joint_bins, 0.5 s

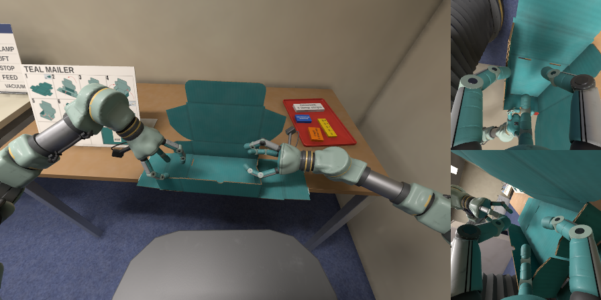R joints 44 55 -63 111 -59 26 -74, 484 -80 904, 31 93 -19, -7 -18 -98, 55, tips 0 -35 146, 30 18 147, -31 18 147. L joints 63 47 -55 115 -126 108 65, 453 163 899, 4 -40 -92, 79 57 -21, 54, tips 0 35 147, 30 -17 147, -31 -18 147. Torso joints 305. Base. Head -1 47. Camera 102 0 1340, 68 -1 -73, -1 -100 0

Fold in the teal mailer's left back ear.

128 128 128 128 128 128 129 120 128 128 128 128 127 128 128 128 128 132 129 104 124 84 105 98 101 128 128 128 128 128 128 128 128 128 128 128 128 128 128 128
